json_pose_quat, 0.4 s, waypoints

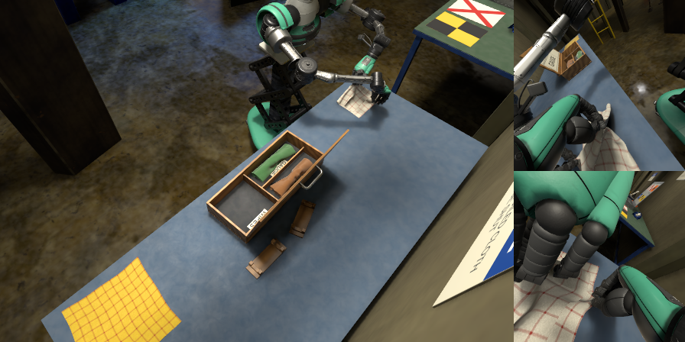R 567 42 873, -1 0 -100, 6 100 0, 0, tips 16 42 125, 22 52 126, 5 46 124, -12 47 121, -28 49 109. L 434 31 928, -3 -1 -100, -3 100 0, 0, tips 12 -59 117, 20 -51 122, 3 -65 124, -12 -58 121, -27 -60 109. Base. Camera 1051 -1309 2069, -40 41 -82, 69 72 2
{"right": {"position": [0.567, 0.042, 0.873], "rotation": [0.007, -0.029, -1.000, 0.002], "gripper": 0.000, "thumb": [0.016, 0.042, 0.125], "index": [0.022, 0.052, 0.126], "middle": [0.005, 0.046, 0.124], "ring": [-0.012, 0.047, 0.121], "little": [-0.028, 0.049, 0.109]}, "left": {"position": [0.434, 0.031, 0.928], "rotation": [0.017, 0.017, -1.000, 0.003], "gripper": 0.000, "thumb": [0.012, -0.059, 0.117], "index": [0.020, -0.051, 0.122], "middle": [0.003, -0.065, 0.124], "ring": [-0.012, -0.058, 0.121], "little": [-0.027, -0.060, 0.109]}, "base": [0.000, 0.000, 0.000]}

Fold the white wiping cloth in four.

{"right": {"position": [0.574, 0.038, 0.911], "rotation": [0.006, -0.019, -1.000, 0.002], "thumb": [0.021, 0.082, 0.101], "index": [0.018, 0.027, 0.114], "middle": [0.005, 0.038, 0.118], "little": [-0.027, 0.049, 0.109]}, "left": {"position": [0.435, 0.031, 0.952], "rotation": [0.018, 0.017, -1.000, 0.002], "thumb": [0.020, -0.077, 0.105], "index": [0.020, -0.040, 0.117], "middle": [0.004, -0.056, 0.121]}}
